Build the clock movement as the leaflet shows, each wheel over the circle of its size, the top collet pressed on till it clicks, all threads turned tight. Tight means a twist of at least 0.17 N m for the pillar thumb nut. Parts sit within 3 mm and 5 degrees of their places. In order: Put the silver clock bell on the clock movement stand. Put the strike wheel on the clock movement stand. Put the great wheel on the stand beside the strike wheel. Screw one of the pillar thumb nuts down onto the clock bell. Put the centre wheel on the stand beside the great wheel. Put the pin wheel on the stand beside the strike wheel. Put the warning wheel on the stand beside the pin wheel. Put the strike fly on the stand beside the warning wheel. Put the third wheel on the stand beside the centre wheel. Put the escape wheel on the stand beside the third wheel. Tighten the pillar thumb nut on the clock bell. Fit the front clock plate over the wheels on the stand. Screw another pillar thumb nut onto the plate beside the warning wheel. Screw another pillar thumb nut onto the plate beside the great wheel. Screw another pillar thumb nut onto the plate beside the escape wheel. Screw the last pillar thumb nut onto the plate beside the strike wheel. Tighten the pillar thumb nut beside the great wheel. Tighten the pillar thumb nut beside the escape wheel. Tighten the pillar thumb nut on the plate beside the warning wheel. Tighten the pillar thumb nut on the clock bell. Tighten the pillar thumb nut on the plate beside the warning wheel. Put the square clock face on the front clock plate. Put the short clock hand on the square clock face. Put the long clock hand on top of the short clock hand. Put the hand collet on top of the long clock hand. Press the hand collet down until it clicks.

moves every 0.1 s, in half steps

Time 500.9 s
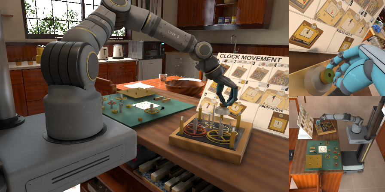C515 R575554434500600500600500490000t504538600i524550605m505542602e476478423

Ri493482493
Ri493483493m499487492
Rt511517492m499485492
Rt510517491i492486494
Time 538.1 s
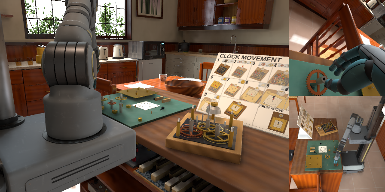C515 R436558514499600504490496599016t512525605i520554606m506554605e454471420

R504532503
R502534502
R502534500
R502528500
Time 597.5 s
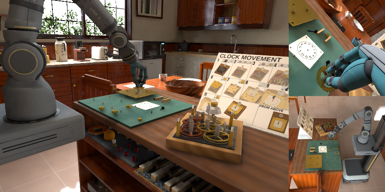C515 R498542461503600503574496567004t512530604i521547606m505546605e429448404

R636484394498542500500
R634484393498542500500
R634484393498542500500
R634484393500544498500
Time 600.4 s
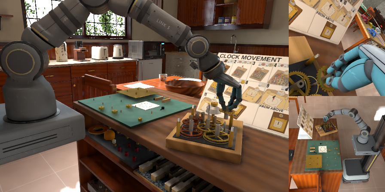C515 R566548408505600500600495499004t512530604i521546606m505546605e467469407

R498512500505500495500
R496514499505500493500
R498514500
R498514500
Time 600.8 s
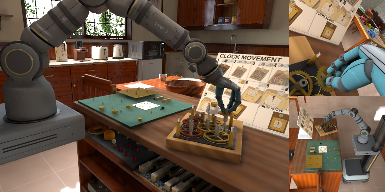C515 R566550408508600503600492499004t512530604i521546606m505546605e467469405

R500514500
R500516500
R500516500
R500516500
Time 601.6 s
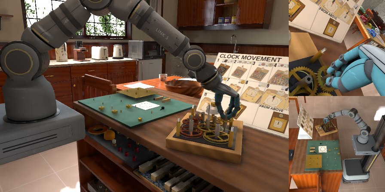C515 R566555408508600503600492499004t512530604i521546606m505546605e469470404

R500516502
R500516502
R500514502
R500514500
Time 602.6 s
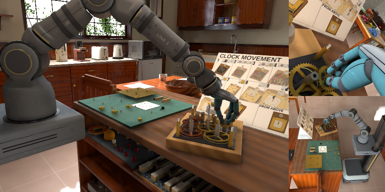C515 R566559408508600503600492499004t512530604i521546606m505546605e470472404

Rt500501500i500499500m500499500
Rt500499500i500501500m500501500
Rt500498500i500502500m500502500
Rt500498500m500503500
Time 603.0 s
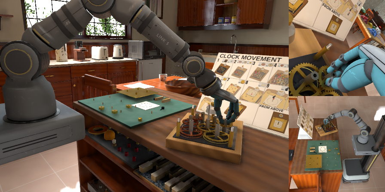C515 R566559408508600503600492499007t512528605i521548606m505547605e470472404

Rt500497500i500503500m500503500
Rt500496500i500504500m500504500
Rt500497500
Rt500497500
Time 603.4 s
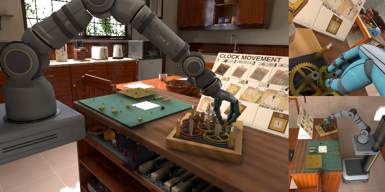C515 R566559408508600503600492499013t512526604i521552606m505551605e470472404

hold
R500492500t500497500
R500476500
R501460510500492500500t500497500
R500446530500476502500t501501500i499501499m500501500
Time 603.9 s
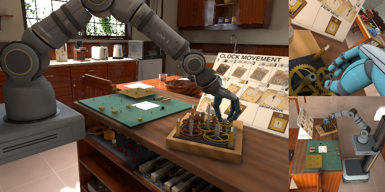C515 R566557408508600503600492500017t512523604i521552606m505552605e469471404

R500444555497456504500
R502450575497438506500
R504458589495426505500
R505464598495420505500t500501500
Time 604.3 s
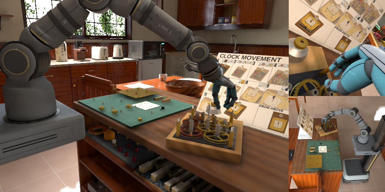C515 R566549418504600503596495528016t513525604i520553605m505553605e469470399

R503466597495418505500
R503468595495422505500m501500500
R501480579497434506500
R500502557497452504500
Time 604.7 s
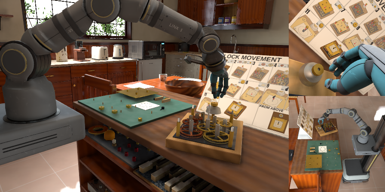C515 R566544433501600500576499565015t513526604i520553605m505553605e474477397

R499516534500472502500
R500518516
hold
R500504502500498500500
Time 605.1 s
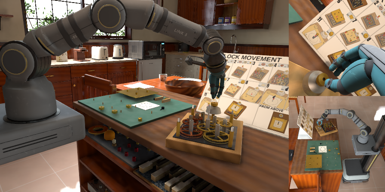C515 R566546437500600500567500574015t513526604i520553605m506553605e477482398

R500500500
hold
hold
R502512500t500497500i500502500m500503500
R504522501t500491500i500508500m500509500
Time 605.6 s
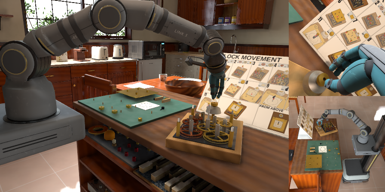C515 R566547437500600500567500574017t513524604i520554605m506554605e477482398

R504532501
R504532501t500494500
R502530500
R500526500
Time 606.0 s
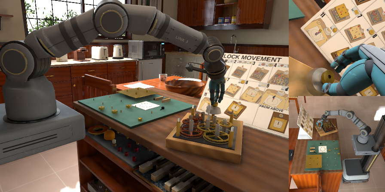C515 R567552437500600500567500574032t513517604i520561605m506562605e478485398

R500518500
hold
hold
hold
hold
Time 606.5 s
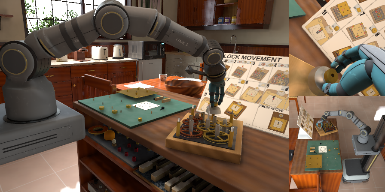C515 R567554437500600500567500574032t513517604i520561605m506562605e479486398

R500498502500490500500
R500498502500478500500
R500498500500470500500
R500498500500468498500
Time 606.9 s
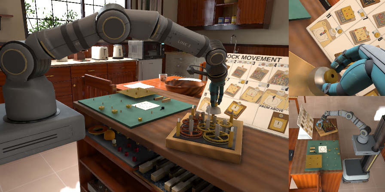C515 R567554437500600500559500581032t513517604i520561605m506562605e480488397

R498500500500476498500
hold
R500500500500494500500
hold
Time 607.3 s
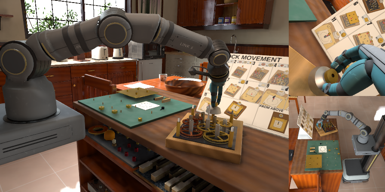C515 R567554437500600500552500586032t513517604i520561605m506562605e481491397

hold
hold
hold
Rt500505500i500496500m500495500
hold
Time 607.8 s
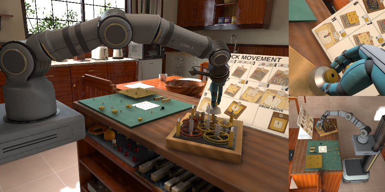C515 R567554437500600500552500586028t513519604i520560605m506560605e481491397

Rt500505500i500496500m500495500
Rt500504500i500496500m500495500
Rt500499500i500496500m500495500
Ri500496500m500495500
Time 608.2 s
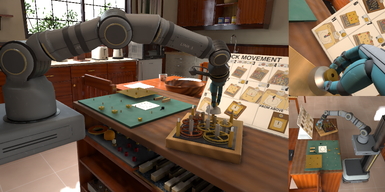C515 R567554437500600500552500586021t513521604i520555605m506554605e481491397

Ri500495500m500495500
Ri500501500m500494500
R498498500t501507499i500498499m499497499
Rt502518495i499493497m499493496
Rt503528489i498487495m499488492
Ri498487496m499487493
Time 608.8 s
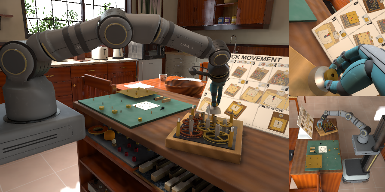C515 R567554437500600500552500586016t513524604i520553605m505551605e481491397

R498498502500502500500t503527489i498486495m499486493
R498498502500508500500t503528488i497484494
R500498502500514500500
R500498500500520500500t504530487i497484494m500485493
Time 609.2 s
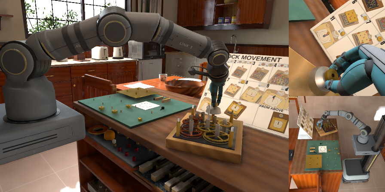C515 R567554437500600500555500583015t511524604i519553605m505550605e480490397

R500498500500524500500
R500498500500526500500
R498498502500526500500
R498498502500526500500
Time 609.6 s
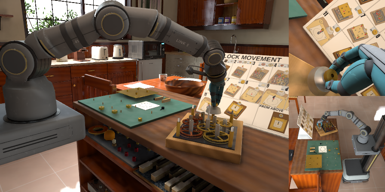C515 R567554437500600500566500575015t510524604i519552605m508551605e479486398

R498498500500526500500
R498498500500526500500t508531486m496484491
R498498500500524500500
R498498500500522500500
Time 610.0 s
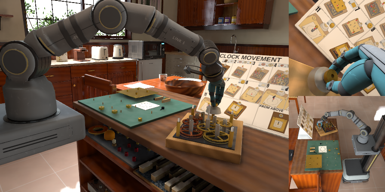C515 R567554437500600500576500565015t508524604i520551605m509551605e477482399

R498498500500518500500
Rt511530487m495483491
hold
Rt513531486
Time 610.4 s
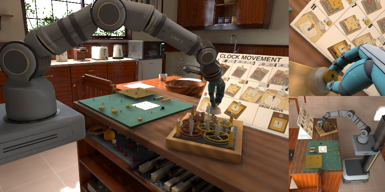C515 R567554437500600500580499560015t508524604i520551605m509551605e476481401

hold
hold
R498498500500506502500
R498498500500510502500t514531486m495482490
R498498500498516502500
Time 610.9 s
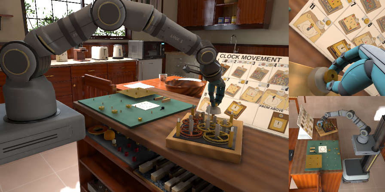C515 R567554437500600500581500558015t508524604i520551605m509551605e476481401

R498498500498520500500
R498500500498522500500t515531485
R498498500500524500500
R498498500500520500500
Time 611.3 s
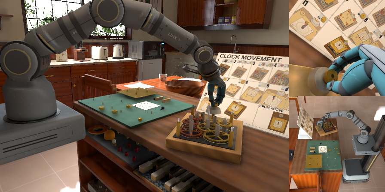C515 R567554437500600500587500549015t508524604i520551605m509551605e475479404

R498498500500514500500t517532485m495481489
R500498500500496500500
hold
R500498500500494500500t518532484m498482490
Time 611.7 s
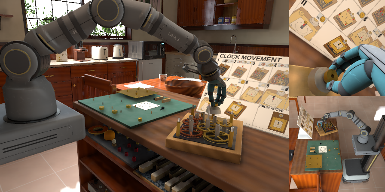C515 R567554437500600500587500550014t509524604i520551605m505550605e475479404

Rm498484491
Rm500488494
R500498502500500500500i497483493m501494498
Ri497482493m500492497
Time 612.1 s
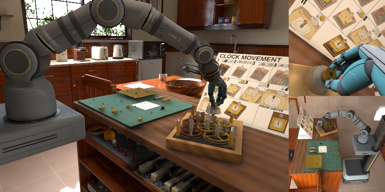C515 R567554436500600500587500550012t512525604i520554605m505545603e475479404

hold
Rt512529485i498480492m500496498
Rt510529486m500500499
Ri496479491m500502501
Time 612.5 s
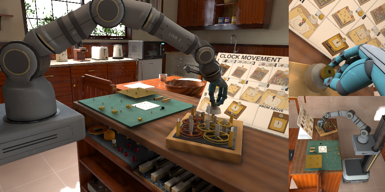C515 R568554435500600500587500549009t515526603i524554605m505540601e475479403

Rt508528487i494481492m500497498
hold
Rt506518493i497488496m500498498
Rt502503499i501498499m500501500
Rt501499500i501501500m500503501
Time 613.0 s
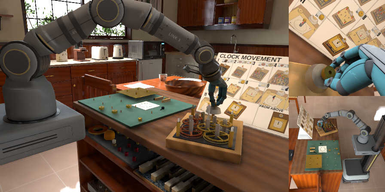C515 R567554435500600500587500550009t514526604i521555606m505539599e475479403

Rt502499500i502501500m500504502
Rt502499500i501502500m500505502
R497500510t502498500i501502500m500506502
Rt501494500i499507500m500517504
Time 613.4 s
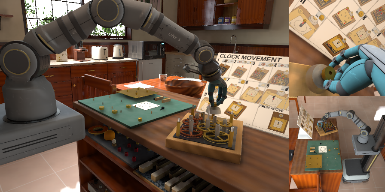C515 R567554436500600500587500549014t514522604i523558606m504540599e475479404

Rt500490500i498508500m501525505
Rt499492500i498505499m501529505
Rt498497501i498501500
Ri499499500m500503501
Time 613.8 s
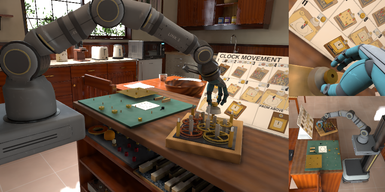C515 R567554437500600500587500550039t513514604i521563605m505568605e475479404

Rm500496500
R500492500m500494501
R500474502500502500500
R497454504
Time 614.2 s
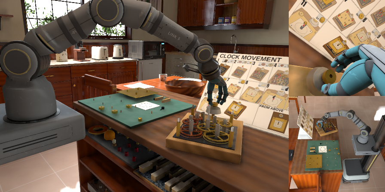C515 R567552437500600500587500549035t513515605i520563605m505563606e475479404

R497442504
R500444502
R500462500
hold
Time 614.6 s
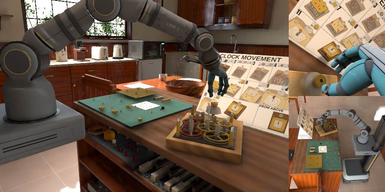C515 R567544437500600500587500549035t513515605i520563605m505563606e472476405

R500492500
hold
hold
hold
R495502509498494500500
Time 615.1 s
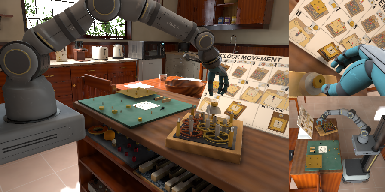C515 R567544437500600500587500549035t513515605i520563605m505563606e472475405

R483510534492480501500
R462520573480454501500
R433534620468422500500
R401542660456388498500
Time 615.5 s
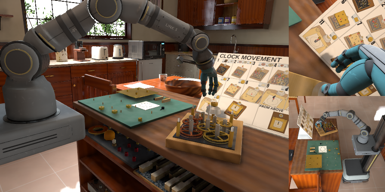C515 R560547449501599489571507570035t513515605i520563605m505563606e473476408

R368548692447356493500
R340548710441330488500e493532582
R317544715440310482500e485534591
R301536711443298478500e477538596
